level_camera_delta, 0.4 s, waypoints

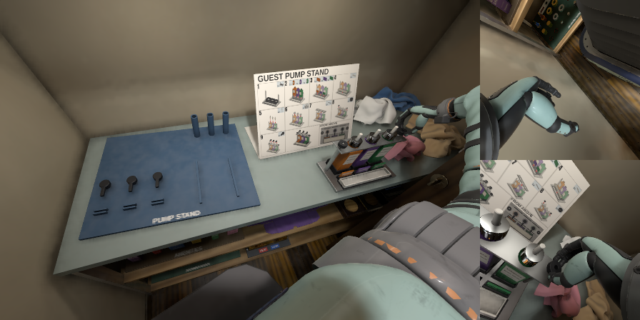R 569 408 484, 0 100 0, -13 0 99, 19, tips 12 23 104, 20 55 105, 5 55 105. L -272 864 -264, 5 85 -53, 41 -50 -76, 39, tips 13 -4 104, 12 -75 105, 6 -36 62. Base. Head -31 46. Camera 1390, 4 77 63, 100 -5 0

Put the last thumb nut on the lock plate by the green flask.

R500502500500519500485t502515496i499494499m500492497 L500500500501500500499i500500500m500500500 B500500500 E502500
